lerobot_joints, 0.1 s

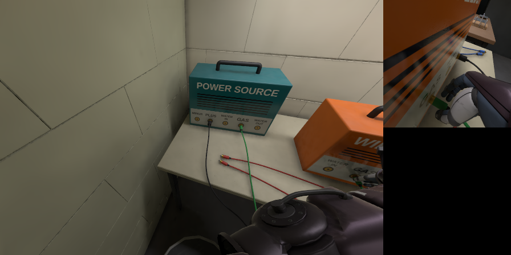R joints 33 120 -112 84 73 -11 144, 11 -719 875, 39 -17 -90, -70 -69 -17, 23, tips 12 22 105, 20 57 106, 6 57 105, -9 34 52, -18 33 48. Torso joints 634. Base. Head -28 43. Camera 122 -43 1360, 65 -34 -68, -46 -89 0
{"j1.pos": 33.2, "j2.pos": 120.5, "j3.pos": -112.2, "j4.pos": 84.0, "j5.pos": 72.9, "j6.pos": -11.4, "j7.pos": 143.6, "grip.pos": 28, "thumb_x.pos": 12.3, "thumb_y.pos": 21.7, "thumb_z.pos": 104.8, "index_x.pos": 19.7, "index_y.pos": 57.3, "index_z.pos": 105.6, "middle_x.pos": 5.6, "middle_y.pos": 57.0, "middle_z.pos": 105.3, "ring_x.pos": -8.5, "ring_y.pos": 33.6, "ring_z.pos": 52.3, "little_x.pos": -18.1, "little_y.pos": 33.0, "little_z.pos": 48.4, "t1.pos": 633.6, "forward.pos": 0.0, "left.pos": 0.0, "turn_left.pos": 0.0, "pan.pos": -27.7, "tilt.pos": 43.0}

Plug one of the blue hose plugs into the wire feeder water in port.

{"j1.pos": 36.0, "j2.pos": 125.6, "j3.pos": -111.4, "j4.pos": 89.6, "j5.pos": 65.4, "j6.pos": -11.8, "j7.pos": 142.7, "grip.pos": 29, "thumb_x.pos": 12.3, "thumb_y.pos": 21.8, "thumb_z.pos": 104.8, "index_x.pos": 19.8, "index_y.pos": 57.8, "index_z.pos": 105.8, "middle_x.pos": 5.6, "middle_y.pos": 57.2, "middle_z.pos": 105.3, "ring_x.pos": -8.6, "ring_y.pos": 33.7, "ring_z.pos": 53.4, "little_x.pos": -18.2, "little_y.pos": 33.0, "little_z.pos": 49.4, "t1.pos": 633.5, "forward.pos": 0.1, "left.pos": 0.0, "turn_left.pos": 0.0, "pan.pos": -27.6, "tilt.pos": 43.0}
